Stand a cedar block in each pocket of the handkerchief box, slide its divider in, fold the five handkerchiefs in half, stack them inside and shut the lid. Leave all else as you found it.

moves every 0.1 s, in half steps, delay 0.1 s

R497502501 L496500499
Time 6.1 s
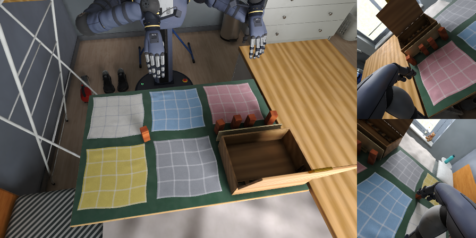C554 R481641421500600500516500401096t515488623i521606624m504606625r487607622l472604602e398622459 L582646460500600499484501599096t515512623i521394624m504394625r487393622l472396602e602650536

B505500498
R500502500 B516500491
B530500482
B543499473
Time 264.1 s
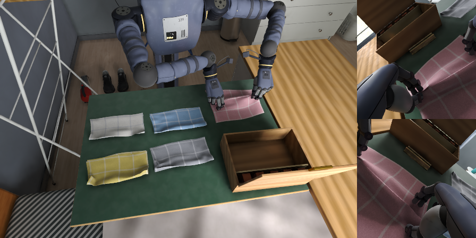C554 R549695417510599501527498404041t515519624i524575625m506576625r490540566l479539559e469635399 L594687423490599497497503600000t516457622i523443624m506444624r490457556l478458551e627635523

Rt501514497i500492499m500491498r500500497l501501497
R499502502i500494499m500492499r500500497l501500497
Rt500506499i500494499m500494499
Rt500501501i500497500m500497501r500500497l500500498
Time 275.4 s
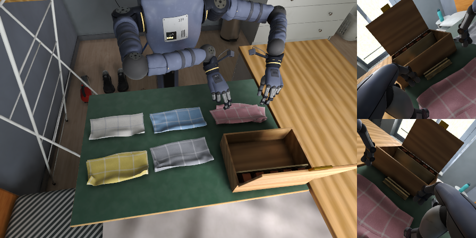C554 R551674399520596480530474408056t515511624i523582625m507582626r490540566l479539560e463622396 L596674406488596474501526597056t515489625i524418625m506418625r490460566l478460559e627638518

R522538480491498495500 L503536499490502503500
R524538479491498495500 L503536499490502503500
R522538480491498495500 L502538501490502503500
R519536483493498495500 L502536501490502503500
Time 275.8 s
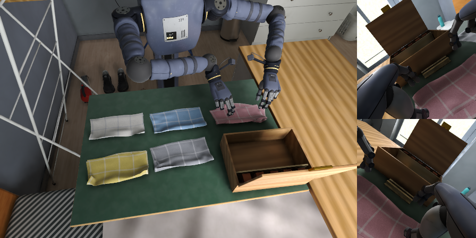C554 R556682395524594474530468410056t515511624i523582625m507582626r490540566l479539560e465627397 L596681406485594468502533595056t515489625i524418625m506418625r490460566l478460559e627639521

R512530489495498496500 L500530500
R509524493495500496500 L500524500496500501500
R504520495 L500520500
R501516498 L500516500
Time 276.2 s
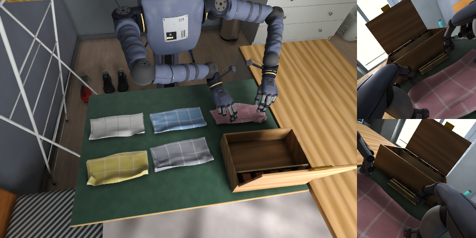C554 R560688392526592470530463412056t515511624i523582625m507582626r490540566l479539560e468631398 L596688406484592464502537593056t515489625i524418625m506418625r490460566l478460559e626641522

R499512502 L501512498
R499512502 L500512500
R500510500 L498510499
R500508500e497512501 L498508499
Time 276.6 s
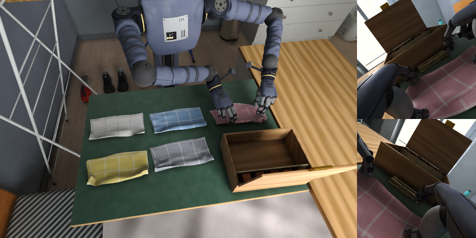C554 R560691392527591470529462412056t515511624i523582625m507582626r490540566l479539560e468633398 L596691406484592463502538593056t515489625i524418625m506418625r490460566l478460559e626642522

hold
hold
L500504500
Lt501501499
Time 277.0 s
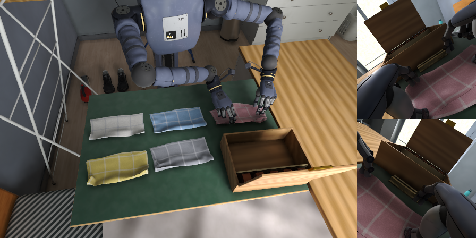C554 R560692392527592470530462412055t515512624i523582625m507582626r490540566l479539560e468634398 L596692406484592463502538593055t514488625i524418625m506418625r490460566l478460559e626642521

Rt501499500
R502502501 L503504499
R502502505500504500500 L505502498500502500500t501501500
R504502508500506500500t501498501 L508502496
R503502510500506500500 L508502494500504500500
R502502511500506500500 L508502494
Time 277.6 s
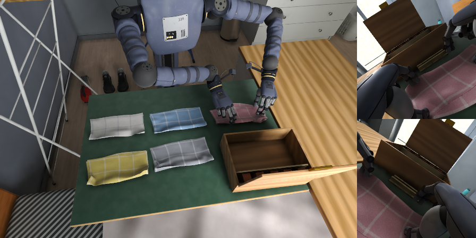C554 R560692393526592469528463411054t515513624i523582625m507582626r490540566l479539560e469635399 L597692405483592464503537593056t516488624i524418625m506418625r490460566l478460559e626642521

R504502512500506500500t501496500 L510502495500504500500t498501501
R504502512500506500500e513514507 L508502496
R505502510500506500500e509518505 L510502495498502499500
R505502510500506500500t500496500e508524507 L508502496500502500500t497502500
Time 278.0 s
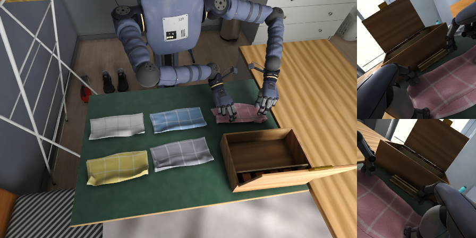C554 R561692395525592468524463410055t515513625i523582625m507582626r490540566l479539560e472636400 L599692405482592464505537593056t517488625i524418625m506418625r490460566l478460559e626641520

R506502508500506500500t500495500e509526510 L508502494500504500500
R506502508500506500500e509524510 L508502494t496502500
R505502510500506500500e511524510 L508502494498502499500
R505502510500506500500e509524510 L508502494498504499500
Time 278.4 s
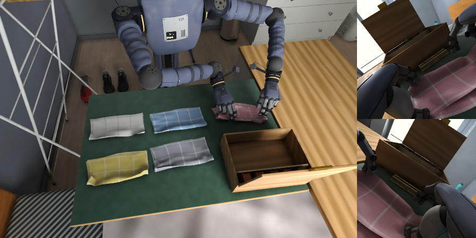C554 R561692397523592467520463409055t515512625i523582625m507582626r490540566l479539560e473641402 L600692404481592465507537593056t516489625i524418625m506418625r490460566l478460559e626641520

R505502510500506500500t501495500e511520510 L508504494500504500500
R506502508500506500500e515516512 L510504495500504500500
R507502509500506500500 L508502494t497502499
R506504508500506500500 L508502494500502500500
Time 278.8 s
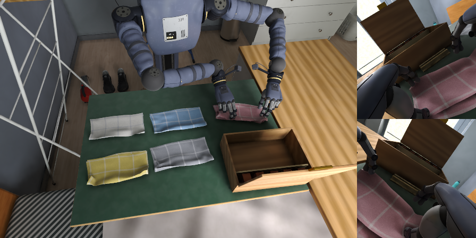C554 R562692399522592467516463408057t515511624i523582625m507582626r490540566l479539560e476645404 L601692403481592465509537592056t516488625i524418625m506418625r490460566l478460559e626642519

R504504506 L506502496500502500500t497502499
R502504505t501497500 L503502497
hold
Lt498501500
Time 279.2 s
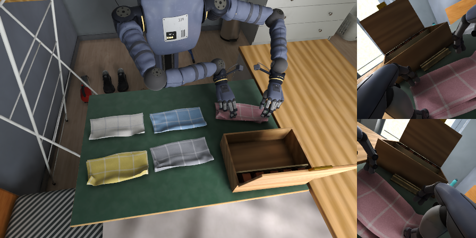C554 R563692400521592466513463408057t515511624i523582625m507582626r490540566l479539560e477646405 L603692402480592465510537592057t514489624i524418625m506418625r490460566l478460559e626642518

hold
R502502501 Lt498500501
R500494500 L500494500
R500486500502502501500 L500486500503502499500t499500501
R498476499504502501500t500499500 L500476500504502499500
R498470499506502502500t499504500i500496500m500495500 L499468497504502499500t502497500i500504500m500504500
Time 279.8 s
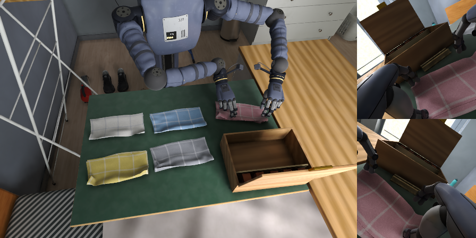C554 R563691400521592467513464408059t516508624i523582625m507582626r490540566l479539560e478645405 L603691402480592466511536593057t513490625i524418625m506418625r490460566l478460559e626642518

R492462499510504501500t499505500i500495500m500494500 L498462495510504497500i500505500m500505500
R489456502514506503500t500505500 L495458490515506495500i500505500m500505500
R482452502520510505500t500505500i500497500e496472492 L493452483519508494500t501496500i500503500
R480452503521514505500t500504500e497458490 L490450480520510492500t501496500
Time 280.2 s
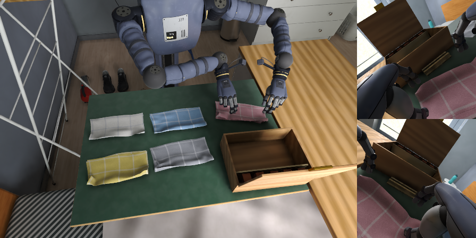C554 R562683401518594473511471405050t515512624i523578625m507577626r490540566l479539560e477641403 L602683401481595473514529595050t514487625i524422625m506422625r490460566l478460559e627641515

R480456503520514505500t500502500m500498499e499448491 L491454482520510492500t501495500i499503500m500502500
R484464503516512503500t500508499i500495499m499496498r500500498l500501499e498452493 L492464487517508493500t500498500i500501500m500501500
R489480500510508501500t500502500i500499500m500499500r499500500l500501500e498468495 L496480492510506497500m500499500
R496494501m500502500e500490500 L499494497i500499500m500499500e501496492
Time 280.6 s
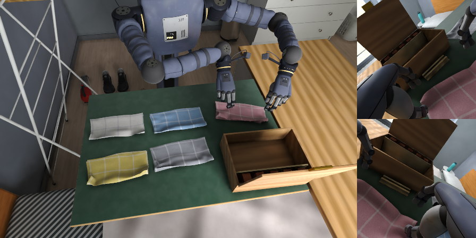C554 R557674402513598485502484401044t515517624i523576625m507575625r490540566l479539559e477631402 L601674398485598488522515596043t515482625i524425625m506425625r490460566l478460559e627640505

Rr500500501l500500501
Ri500501500
Rt500499500
hold
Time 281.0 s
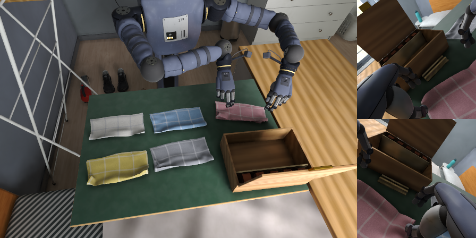C554 R557673402513598486501486401043t515518624i523576625m507577625r490540566l479539560e476630402 L601673398485598490523514596044t515483625i524424625m506423625r490460566l478460559e627640504

L499502497
hold
hold
hold
R498510489504498501500t500505500i500495500m500496500e491488495 L497510490503500499500t500494500i500505500m500505500
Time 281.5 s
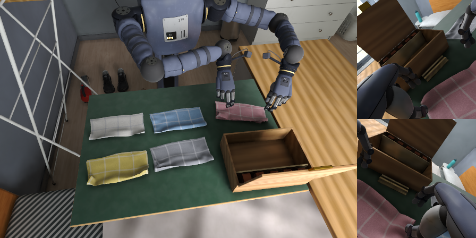C554 R557673402513598486501486401044t515517624i523576625m507577625r490540566l479539560e476630402 L601673398485598490523514596044t515483625i524424625m506423625r490460566l478460559e627640503

R497520478508496501500e486486493 L495520479507502498500
R495528466511496500500t500505500m500496500e480498491 L492530468510506497500i500505500m500505500
R494534462513496500500t500501500i501500500m500500501e476508489 L492532461512506496500t500499500i500502500m500502500
R492540461513496500500t500506499i500498500m500498500r500500499l500500499e474522491 L490538462512506496500t500494498i500503499m500502499
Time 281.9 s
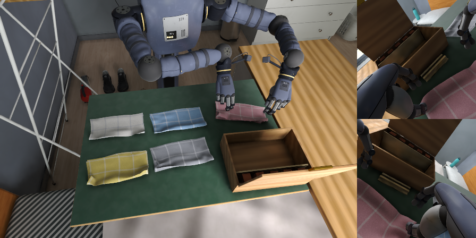C554 R557677398513599491503491401035t515522624i523571625m507573625r490540566l479539560e474629400 L600677394486599494525510596034t515477625i524429625m506428625r490460566l478460559e625641498

R494534462511496500500t500501500i500499500m500498500r499500500l500499500e479518493 L494536464512506496500t500498500i500503500m500503500
R495534473508496501500t500506499i499497500m500497499r500500499l500500499e480518495 L495534473508504496500t500493499i500503500m500503500
R496532482506498500500t500498500i500500501m500499500r500500501l501500500e488520498 L495532483505502498500t501488497i499505499m500505499r500500497l501500498
R499526491i500501500e494516500 L499526491503502499500t500501500i501500500m500501500r500500501l501500500
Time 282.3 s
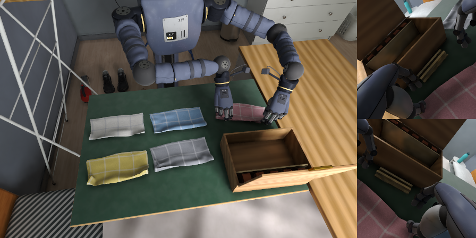C554 R555685391512599500506499400031t515525624i523570625m507571625r490540566l479539559e469633399 L599685387488599503529501596027t515474624i524432625m506431625r490460566l478460559e622645486

R501526498e497514501 L499526497i500499501r500500501
R502524501 L498524499i501497501m500498501
R499522502 L499522502i500499500
R499520502 L499520502
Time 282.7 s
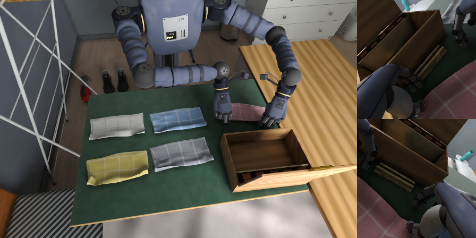C554 R556691390512599501506500400032t515523624i523571625m507571625r490540567l479539559e469636399 L598691386488599504530499595027t515474624i524432626m506432625r490460566l479461559e621647485

R500518500 L500518500
R500516500 L500516500
R500512500 L500512500
R500506500 L500506500
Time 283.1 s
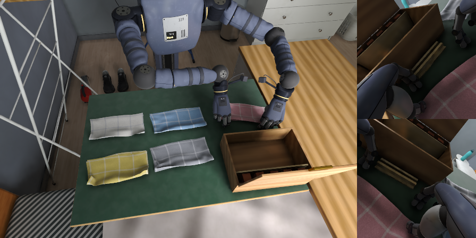C554 R555695390512599501506500400033t515523624i523571625m507571625r490540567l479539559e469638399 L598695386488599504530499595028t515474624i524432625m506432625r490460566l479460559e620648485

hold
hold
Rt500499500m500501500 L501504504500498500500t500503500i500498500m500497500
R501502503500498500500t500498500i500502500m500502500 L500504506t500505500i500496500m500494500
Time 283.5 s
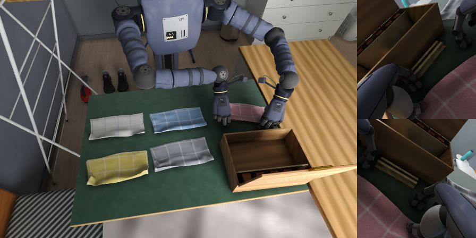C554 R555695390512599501506500400033t515523624i523571625m507571625r490540567l479539559e469638399 L598695386489599504530500596028t515475624i524432625m506432625r490460566l479460559e620648485

R501502504t500497501m500503501 L499504508499496502500t500507500i500496500m500494500
R501502504t500496501i500502500m500504501 L499504508t500508501i500496500m500494500
L501504509498496499500t500509501i500497500m500495500
R501502503498500499500t500498500i500502500m499504501 L502504507498496499500t501511501i500496500m500495500
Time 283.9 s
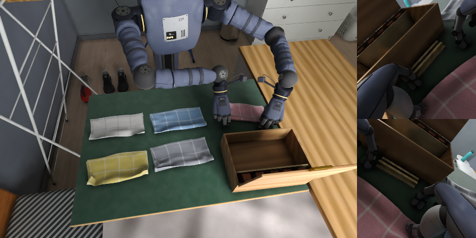C554 R556695391512599501507500400038t515520625i523573625m506573625r490540567l479539559e469638399 L598695387488599503527501596037t515478624i524427625m506425625r490460566l479460559e621648487

R501502503t500498500 L501504509t500510500m500498500
R501502503499498502500t500497500i500502500m500505501 L501504509500496500500t500511500i500496500m500498500
R501502503499498502500t500496500 L501504509t500509500i500497500
R501502503t500495500i500502500m500506501 L500502506499496502500t500509500i500495500m500497500
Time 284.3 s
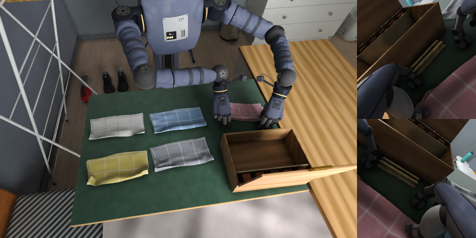C554 R556695391512599500508499400041t515519625i524575625m506575625r490540567l479539559e469638399 L598695388488599502524501597051t515488624i524423625m506421625r490460566l479460559e622648489

R502502505 L500502506499496502500
R502502505498498499500t501495499i500502500m500505500 L501502509t500507499i500495500m500496500
Ri500502500m501504500 L501502509498496499500t500504499i500497500
R501502503t501496500i500502500m501504500 L502502507t500505499i500496500m500496500
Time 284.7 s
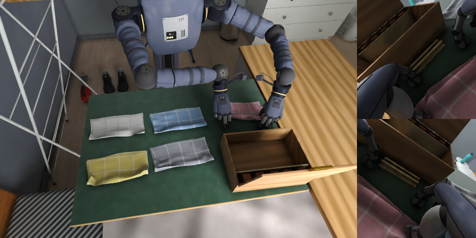C554 R556695392512599499509497400048t515515624i524577625m506580625r490540567l479539559e470638400 L598695390488599501522502597062t515494624i524417625m506418625r490460566l479460559e622648491

Ri500502500 L500502506497496501500t500503500m500497500
R501500503t500497500i500502500 L500500506t500505500i500496500m500495500
R501500503498498499500 L502500507
R502500505t499496500i500502500m500502500 L502502507498496499500t500505500i500496500m500496500
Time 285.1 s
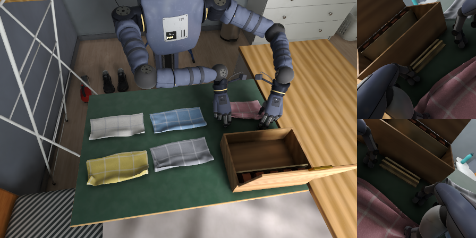C554 R556695392512599499509497400054t516512624i524579625m506583625r490540567l479539559e470638400 L598695391487599500520503598069t515498624i524413625m506413625r490460566l479461559e623648493

Rm501500500 L502500507
R501500503t499496501i500502500m500499500 L500500506499496502500t500505500i500496500m500496500
R501500503498500499500i500502500 L500502506499496502500
R501500503t500499500 L502500507t500502500
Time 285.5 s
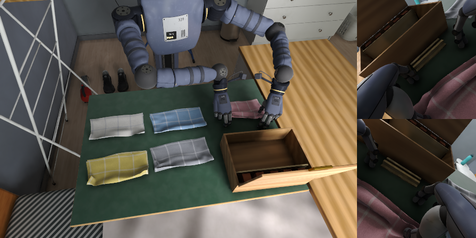C554 R557695393513599498510496401057t515510624i524581625m507583626r490540567l479539559e470638400 L599695393487599499517504598077t515501624i524409625m506409625r490460566l479461559e623647495

L502500505498498499500t500501501
Lt500500501
Lt499499501
Rt500501500 L498502499t499499500
Rt500499500i500501500m500501499 Lt499498500
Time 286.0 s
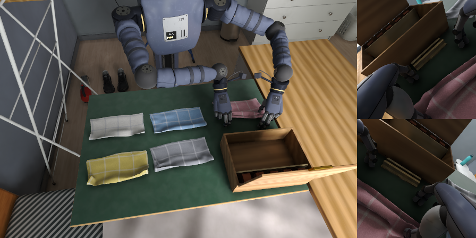C554 R557695393513599497510496401058t515510624i524582625m507582626r490540567l479539559e470638400 L599695393487599498516504599079t515502625i524408625m506408625r490460566l479461559e624647496

R501502504m500501500 L499502504
R502502507t500498500i500503500m500503500 L500502506t499497500
R503502510i500502500m500502500 L502502507
R503500510t500496501i500503500m500503500 L504504508
R503500510 L504504508t500500499
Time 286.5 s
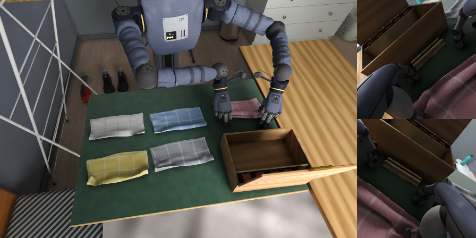C554 R557695394513599497510496401060t515510624i524584625m507585625r490540567l479539559e471638400 L599695394487599498516504599075t515498625i524408625m506408625r490460566l479461559e624647497

R504500508t500495500i500502500m500502500 L503504510500498500500
R502502507t500496500 L503504510
R501502509t500495499i500503500m500502500 L501502509t500503499
R501502509i500502500 L501502509
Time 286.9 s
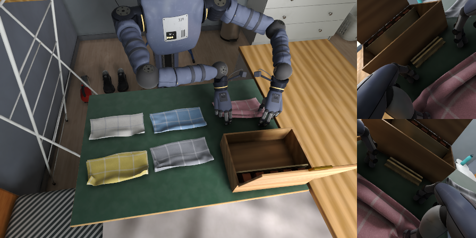C554 R557695396513599497510496401066t515506625i524587625m507587625r490540567l479539559e471638400 L600695396488599498515504599073t515496624i524408625m506408625r490460566l479461559e625646499

R503502510t500494499i500503500m500503500 L501502509t500504500
R504500508 L503502510
R502500507t501495500i500503500m500503500 L501502509
R502500507 L501502509500498500500t499502500
